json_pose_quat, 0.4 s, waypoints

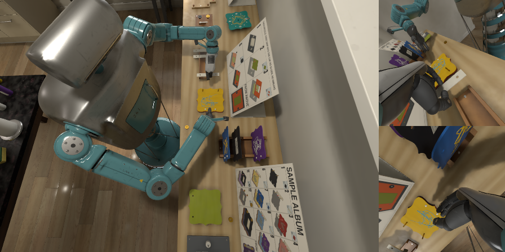R 409 124 912, -18 89 -41, 8 -40 -91, 14, tips 15 32 125, 22 61 125, 4 61 126. L 334 358 876, -1 1 -100, -30 95 1, 9, tips 18 -30 107, 18 -62 108, 6 -45 63. Base. Camera 472 -216 1718, -16 28 -95, 94 32 -6
{"right": {"position": [0.409, 0.124, 0.912], "rotation": [0.541, -0.835, -0.084, 0.052], "gripper": 0.014, "thumb": [0.015, 0.032, 0.125], "index": [0.022, 0.061, 0.125], "middle": [0.004, 0.061, 0.126]}, "left": {"position": [0.334, 0.358, 0.876], "rotation": [0.002, 0.151, -0.988, -0.004], "gripper": 0.009, "thumb": [0.018, -0.030, 0.107], "index": [0.018, -0.062, 0.108], "middle": [0.006, -0.045, 0.063]}, "base": [0.000, 0.000, 0.000]}

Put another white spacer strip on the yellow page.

{"right": {"thumb": [0.015, 0.032, 0.124]}, "left": {"position": [0.370, 0.293, 0.873], "rotation": [0.000, 0.148, -0.989, -0.001], "gripper": 0.000, "thumb": [0.018, -0.034, 0.104], "index": [0.019, -0.056, 0.106]}}
